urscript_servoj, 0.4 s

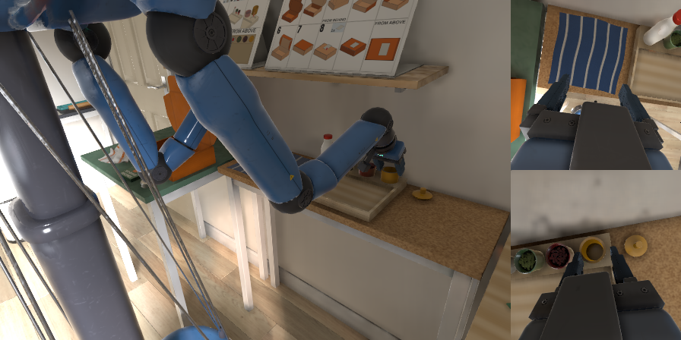R joints 6 23 86 4 -74 -7, 693 -261 80, 58 1 -81, 2 -100 0, 52. L joints -13 8 129 -7 -106 9, 516 145 170, 50 0 -86, 0 -100 0, 94. Torso joints 670. Base. Camera -181 -608 526, 61 66 -44, 71 -70 -8
servoj([0.0996, 0.3939, 1.5093, 0.0729, -1.2874, -0.1149]) # right
rq_move(114) # right
servoj([-0.2182, 0.1328, 2.2436, -0.1192, -1.8582, 0.1541]) # left
rq_move(0) # left
set_torso([0.670])
set_base([0.000, 0.000, 0.0000])

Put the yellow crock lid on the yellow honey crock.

servoj([0.2700, 0.3422, 1.5684, 0.1883, -1.2535, -0.2855]) # right
rq_move(140) # right
servoj([-0.2169, 0.1334, 2.2420, -0.1182, -1.8574, 0.1535]) # left
set_base([0.000, 0.000, -0.0001])
